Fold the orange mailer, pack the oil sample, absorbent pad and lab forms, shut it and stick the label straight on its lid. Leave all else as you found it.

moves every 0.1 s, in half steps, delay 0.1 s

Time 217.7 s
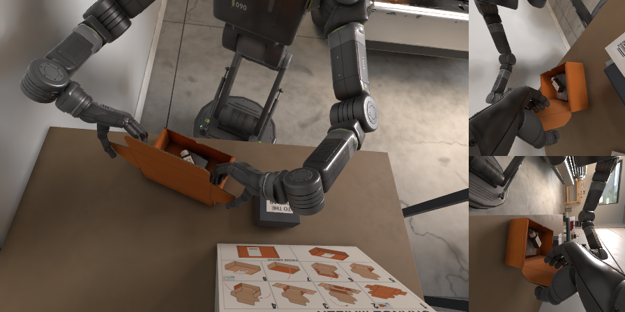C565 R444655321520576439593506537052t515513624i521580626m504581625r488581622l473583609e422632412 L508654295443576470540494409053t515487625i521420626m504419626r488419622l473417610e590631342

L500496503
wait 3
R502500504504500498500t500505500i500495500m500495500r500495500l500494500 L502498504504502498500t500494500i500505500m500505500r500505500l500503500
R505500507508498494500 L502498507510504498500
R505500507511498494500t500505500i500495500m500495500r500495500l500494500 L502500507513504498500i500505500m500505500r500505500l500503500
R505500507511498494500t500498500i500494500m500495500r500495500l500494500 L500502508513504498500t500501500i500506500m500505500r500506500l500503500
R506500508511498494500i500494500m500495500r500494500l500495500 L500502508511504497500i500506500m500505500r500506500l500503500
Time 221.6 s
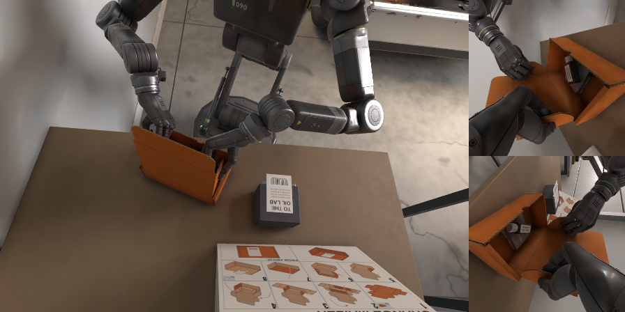C565 R459658326459562433587505451000t516530623i520543623m505543623r488559620l473568609e421652431 L501657308481561423596495473000t516470623i521458623m505458623r488441620l473451609e604649353

R512526519469502512500 L504528523469498512500
R509530519468498514500 L508530521466502513500
R506532520468494517500 L509534519465506511500
R505534518470492518500 L510536515466508510500
R502534515471490519500 L510536512466510507500
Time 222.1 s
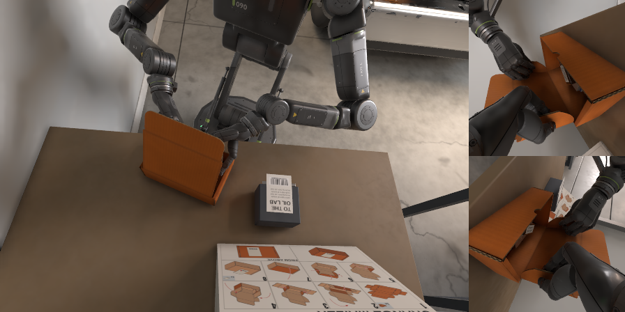C565 R461662330453537420587500450000t516530623i520543623m505543623r488559620l474567609e424662445 L502662313476536410597499474000t516470623i521457623m504458623r488441620l473451609e612659365

R501536514474488519500 L510538510468512505500i498513493r500501500
R499534513477490519500 L510534507469512504500
R496530510479490516500 L509532505473510502500
R499520504488494510500 L504522501
L501512499494502500500
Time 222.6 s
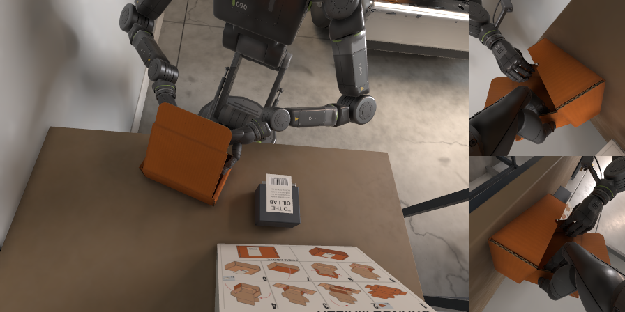C565 R462668333457514411590503457000t517531623i520543623m505543623r488559620l473568609e427667455 L504667316467513407594497466000t516469623i521457623m504458623r488442620l473451609e617665374

L498506496
Ri498486492m500496497l499499500
Lt502477491m501505497
Re493494496
Re480482492
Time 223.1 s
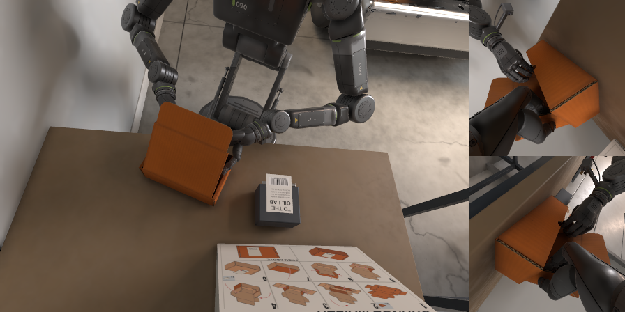C565 R462668334457511410590503458000t517530623i521543623m506542622r488559620l472567609e427667456 L504668316466510407594496465000t516469623i521457623m505457623r488442620l473451609e617666375

Rl500498500e468470487
Re465464484
Re464462483
Re465460481
Re467458480
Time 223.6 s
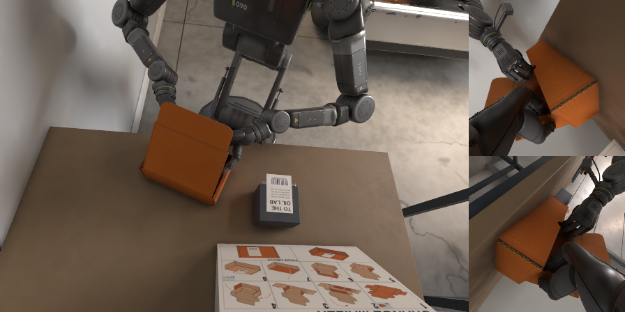C565 R462668334457511410590504457000t517530623i521543623m506542622r488559620l472565609e421661453 L504668316466510407594496465000t516469623i521457623m506458623r488442620l473451609e617666375

Rl500499500e468456479
Re469452474
Re471450473
Re474450473
Rt501520494i498487493m499496498l500499500e476450470
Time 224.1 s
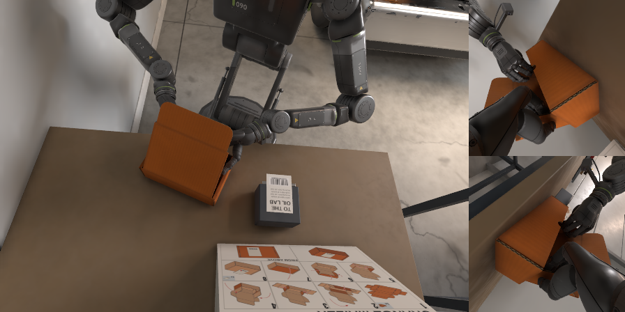C565 R462668334457511410590503458000t517530623i521543623m506542622r488559620l472564609e412648447 L504668316466510407594496465000t516469623i521457623m506458623r488442620l474451609e617666376

R499502499t500509498i499494497m499498499e484462477
Rt500499500i500501500m500501500l500501500e491478486 Lt502477492i498514492m499506496
R499502499r500501500l500502500
Rt500499499i500502500m501502500r500502500l500503500
Rt501499499i500503500m501503500r500503500l500503500
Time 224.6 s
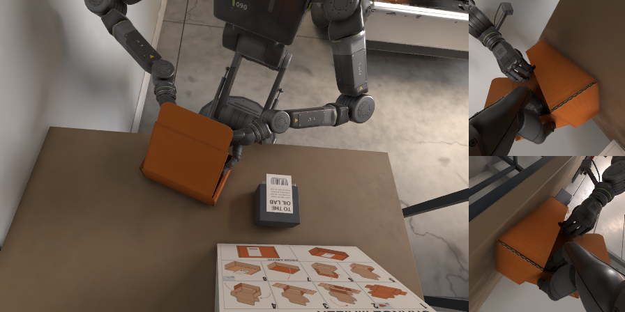C565 R462669334458511410591504458001t516527624i521544623m506543622r488559620l473565609e410643444 L504668316466510407594496465000t516469623i521457623m505458623r488442620l474451609e617666376

Rt500498500i501507501m502507501r500505500l500504500
Rt500493501i501519502m501517503r500511501l500509500
Rt499487501i501521503m500523503r500512501l500512500
Rt499487500i500516501m499517502r500511501
Rt499495500i500512501m498510500r500505500l500504500
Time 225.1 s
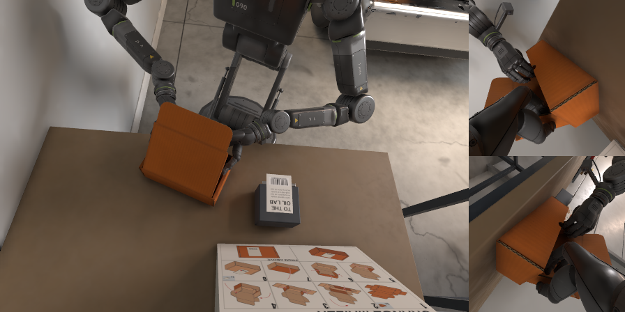C565 R462669334457511410590504458025t516519624i522560625m508560625r488570621l473574609e410643444 L504668316466510407594496465000t516469623i520457623m504458623r488442620l473451609e617666375

Rt500502500i499507500m497506500r500501500l500499500
Rt500506500r500498500l500496500
Rt500506500m498503500
Rt500506500
R500498503
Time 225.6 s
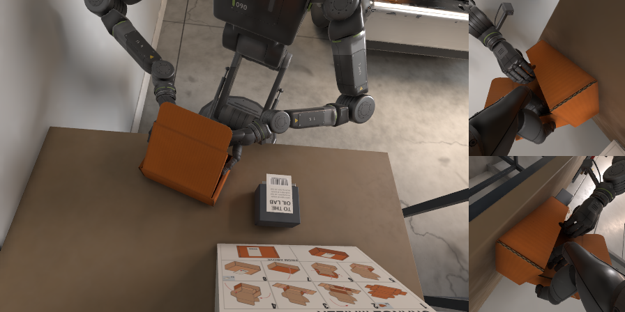C565 R462669333457511410590504457039t515518624i521572625m504572625r488573621l473575609e410643444 L504668316466510407594496465000t516470623i520457623m504458623r488442620l473451609e617666375

hold
R500500503
R500500503
R506498517
R514494535
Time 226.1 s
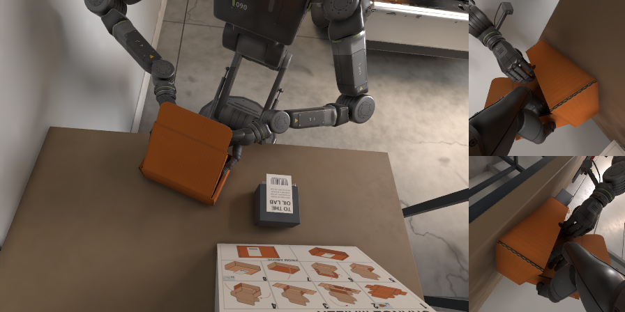C565 R462669334457511410590504457036t515521624i521572625m504572625r488573621l473575609e410643445 L504668316466510407594496465000t516470623i520457623m504458623r488442620l473451609e617666375

R522492553
R526488563
R528484561497500494500
R527478553494500489500e497506530
R523472537489500479500e502510527
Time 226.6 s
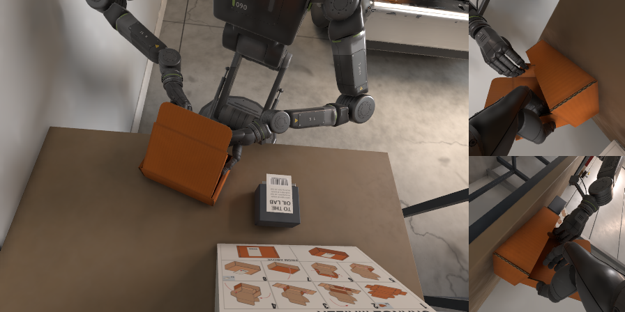C565 R467667346458511410591503458036t515521624i521572625m504572625r488573621l473575609e409643451 L504668316466510407594496465000t516470623i520457623m504458623r488442620l473451609e617666375

R521466525486500471500e507518525
R518464516485500464500e511524524
R519464515483500462500e514528521 Lt501477492m501507496l499499501
R519462515483502462500e518528516
R520462513483502462500e519530512
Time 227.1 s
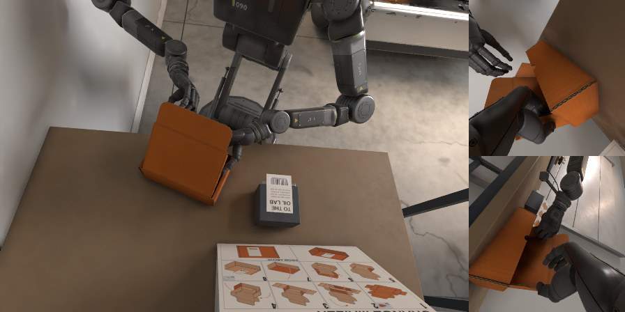C565 R472658353461512409587472459036t515521624i521572625m504572625r488573621l473575609e411649458 L504668316466510407594496465000t516470623i520457623m504458623r488442620l473451609e617666375

R523464510486504462500e521532503
R526466508492506462500e527536492
R531466505496508461500e532538480 Lm501507495l499501500
R534468502499508460500
R537468499501510460500
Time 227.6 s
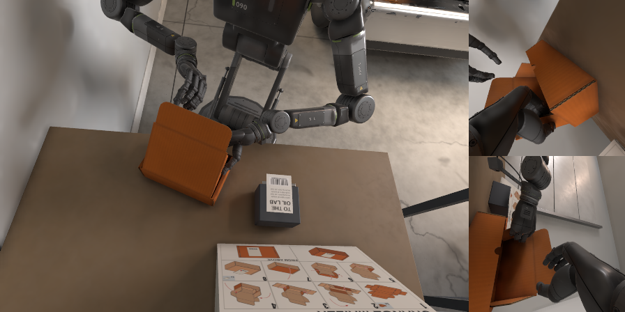C565 R478651356461516409573445459036t515521624i521572625m504572625r488573621l473575609e416656457 L504668316466510407594496465000t515470623i520457623m505458623r488442620l473451610e617666375

R537470499501510460500
R537470499501510460500
R534468499501510460500
R534468499503510462500e561542458
R534470499501510463500e564538458
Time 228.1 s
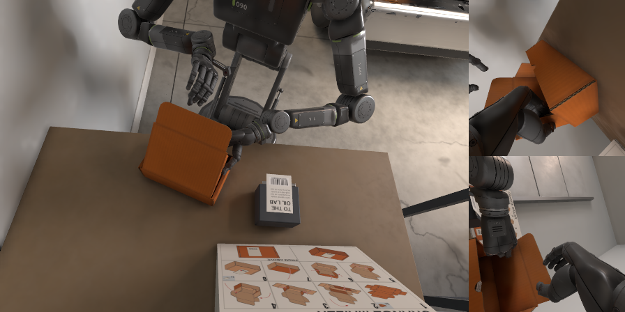C565 R488643356462532413543423452036t515521624i521572625m504572625r488573621l473575609e431669447 L504668316466510407594496465000t515470623i520457623m504458623r488442620l473452609e617666375

R536470490500510462500
R537472477499512460500
R538476462499514460500e595528441
R539478452497516462500e592514430
R538480448497516468500e587506433
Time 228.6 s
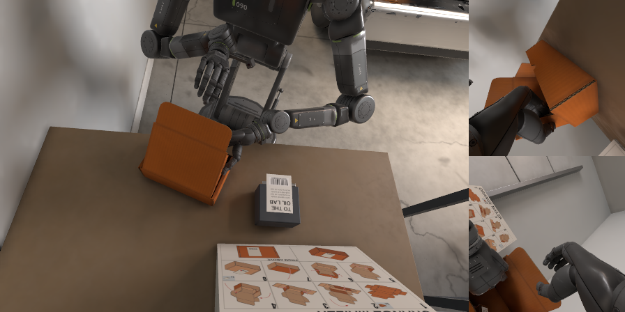C565 R496637352466543417515415450036t515521624i521572625m504572625r488573621l473575609e448676437 L504668316466510407594496465000t515470623i520457623m504458623r488442620l473452609e617666375

R534482452497516470500e583502446
R521488468498510479500
R508494486
hold
R497498500500500500500
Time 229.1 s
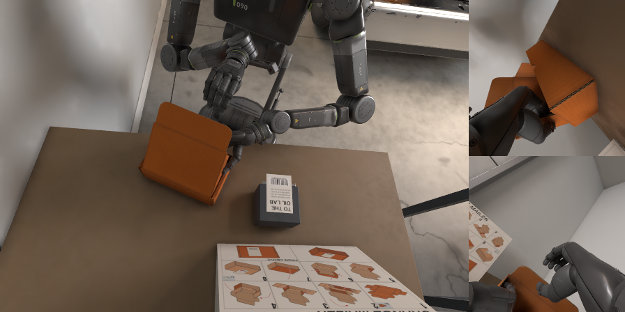C565 R504634342467549419491413451036t515521624i521572625m504572625r488573621l473575609e464677426 L505668316466510407594496465000t515470623i520457623m504458623r488442620l473452609e617666375

R499498501
hold
Lm502508495l499499500
hold
R494500500
hold
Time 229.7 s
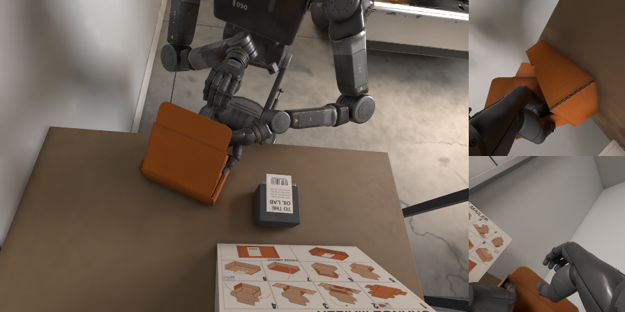C565 R504634342467549419491413451036t515521624i521572625m504572625r488573621l473575609e464677426 L504668316466510407594496465000t515470623i520457623m504458623r488442620l473452609e617666375

R496500499
R497500500
hold
hold
R493498490508502497500
R485498481514502494500
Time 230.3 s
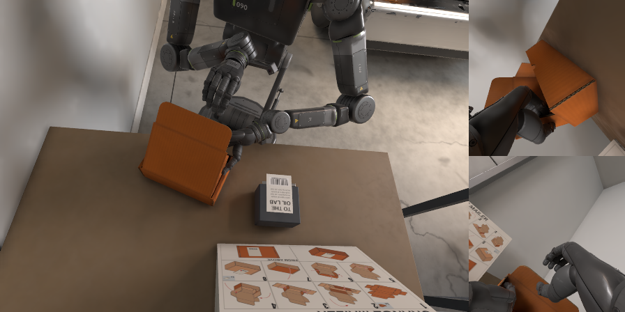C565 R503635342467551420491414449036t515521624i521572625m504572625r488573621l473575609e464677426 L504668316466510407594496465000t515470623i520457623m504458623r488442620l473451609e617666375

R483508474
R483524471504500498500 Lm502509494
R483534471
R485534472
R489522482
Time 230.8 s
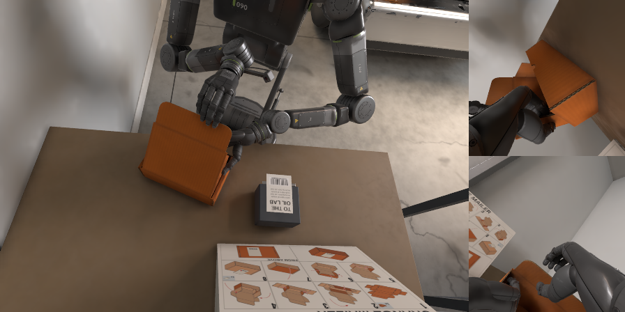C565 R499640335468555423489417445036t515521624i521572625m504572625r488573621l473575609e463676425 L504668316466510407594496465000t515470623i520457623m504458623r488442620l473451609e617666375

hold
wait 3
Rt500502500i500497500m500497500r500498500l500497500 Lt501483495i499510495m501507495
Rt500504500i500495500m500495500r500496500l500495500 Lt500494499i500504499m501502499
Rm500495500r500496500l500495500 L500504500t500501500i500499500m500499500r500499500l500499500
Rt500504500i500495500m500495500r500496500l500495500 Lt500501500i500498500r500498500l500498500
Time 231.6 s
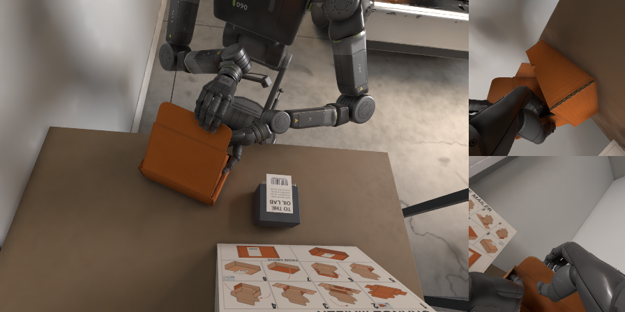C565 R499642334468555423489417445030t515524624i521569625m504569625r488571621l473571609e463676426 L504668316466510407594496465000t515471624i521457623m505457623r488442620l473451609e617666375

Rt500504500i500495500m500495500r500496500l500495500 Lt500501499i500496500m499498500r500497500l500498500
Ri500495500m500495500r500496500l500495500 Lt501501499i501493502m499497500r500497500l500497500
Rt499504500i500495500m500495500r500496500l500495500 Lt501503499i501489501m499492500r500494500l500493500
Rt499504500i500499500m500495500r500496500l500495500 Lt501509500i502474502m499482502r500489501l499486500
Rt500504500m500495500r500496500l500495500 Lt500513501i500475501m500478502r500488501l500479500
